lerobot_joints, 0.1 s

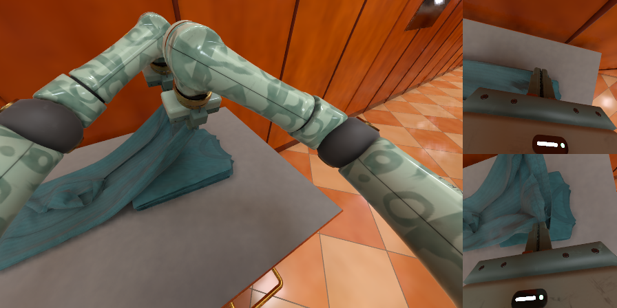R joints 99 -2 -63 88 96 -119 90, 569 108 982, 45 26 -85, 49 -87 -1, 2. L joints 105 17 -64 54 84 -116 97, 762 229 982, 45 26 -85, 50 -87 0, 3. Torso joints 185. Base. Head 0 45. Camera 220 0 1219, 71 0 -71, 0 -100 0
{"right_j1.pos": 98.9, "right_j2.pos": -2.1, "right_j3.pos": -63.4, "right_j4.pos": 87.7, "right_j5.pos": 95.8, "right_j6.pos": -119.2, "right_j7.pos": 89.6, "right_grip.pos": 2, "left_j1.pos": 105.2, "left_j2.pos": 16.6, "left_j3.pos": -64.4, "left_j4.pos": 53.8, "left_j5.pos": 84.0, "left_j6.pos": -115.5, "left_j7.pos": 96.6, "left_grip.pos": 3, "t1.pos": 185.1, "forward.pos": 0.0, "left.pos": 0.0, "turn_left.pos": 0.0, "pan.pos": 0.1, "tilt.pos": 45.1}

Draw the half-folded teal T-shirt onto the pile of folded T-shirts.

{"right_j1.pos": 97.4, "right_j2.pos": -0.5, "right_j3.pos": -63.8, "right_j4.pos": 89.8, "right_j5.pos": 95.0, "right_j6.pos": -118.7, "right_j7.pos": 89.5, "right_grip.pos": 0, "left_j1.pos": 104.4, "left_j2.pos": 15.6, "left_j3.pos": -64.8, "left_j4.pos": 53.0, "left_j5.pos": 82.6, "left_j6.pos": -113.8, "left_j7.pos": 96.3, "left_grip.pos": 0, "t1.pos": 185.1, "forward.pos": 0.0, "left.pos": 0.0, "turn_left.pos": 0.0, "pan.pos": 0.1, "tilt.pos": 45.1}
